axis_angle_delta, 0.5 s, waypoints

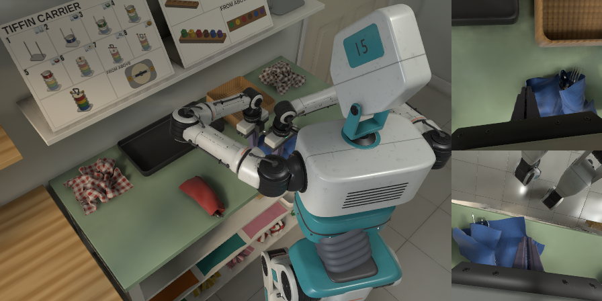R 358 105 794, 4 1 -100, -54 84 -1, 4. L 435 174 798, 0 -9 -100, 56 -83 7, 2. Base. Camera -576 505 1942, 66 -14 -74, -21 -98 0

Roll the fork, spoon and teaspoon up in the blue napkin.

right position: 0.0 -0.1 -0.3; rotation: -0.98 0.20 0.03 0.6; gripper: 0.0
left position: -0.1 0.2 -0.4; rotation: 0.59 0.78 0.21 0.5; gripper: 0.0
base: 0.0 0.0 0.0
